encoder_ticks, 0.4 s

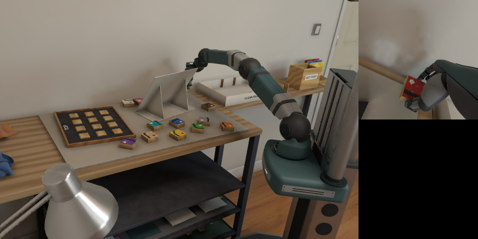R joints 56 59 42 39 12, 525 -639 84, 13 2 -99, 43 -90 4, 34, tips 15 13 125, 15 80 125, 6 43 68. Torso joints 488. Base. Camera 423 1245 708, 6 -91 -41, -99 -10 8
2680,2717,2527,2497,2179,34,15,13,125,15,80,125,6,43,68,488,0,0,2048

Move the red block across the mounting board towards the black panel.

2678,2637,2573,2465,2140,19,15,24,124,16,69,125,6,43,64,488,0,0,2048
